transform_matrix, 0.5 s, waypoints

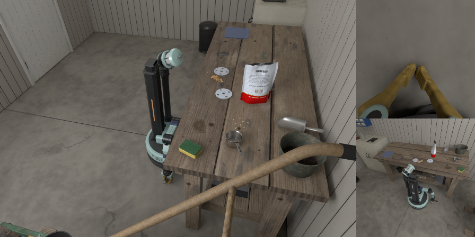R 56 -295 14, 0 0 -100, -98 21 0, 2. Camera 500 -1384 1771, -22 70 -68, 96 27 -3
matrix: -0.212 -0.977 0.000 0.056 -0.977 0.212 0.003 -0.295 -0.003 0.001 -1.000 0.014; gripper: 0.002

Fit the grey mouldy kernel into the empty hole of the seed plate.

matrix: -0.212 -0.977 0.000 0.056 -0.977 0.212 0.004 -0.295 -0.004 0.001 -1.000 0.134; gripper: 0.001
